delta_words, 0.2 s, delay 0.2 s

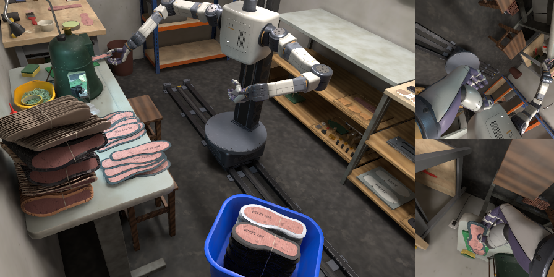R -558 936 1829, -98 7 -16, 7 100 0, 21, tips 15 29 124, 21 65 126, 5 65 126, -12 65 121, -28 68 109. L 166 798 1321, -35 -7 93, 14 -99 -2, 39, tips 15 -20 125, 21 -74 125, 4 -74 125, -13 -75 121, -28 -77 109. Base. Camera 1706, 4 65 76, 100 -6 0

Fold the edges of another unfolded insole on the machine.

R right 38 up 6 away 13 tipaway 7 ccw 8 tipright 12t500499499i500500500m500500500r500500500l500500500 L right 0 close 1t500500500i500500500m500500500r500500500l500500500
